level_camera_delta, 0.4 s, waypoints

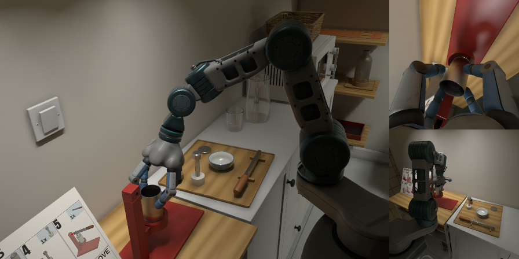R -139 567 729, -35 91 -25, 58 0 -81, 60, tips 0 -39 157, 40 0 158, 0 40 157, -39 0 158. Camera 740, -2 46 89, 100 4 0

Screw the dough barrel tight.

R500500500505489503483t500510497i485500496m500487496r515500496
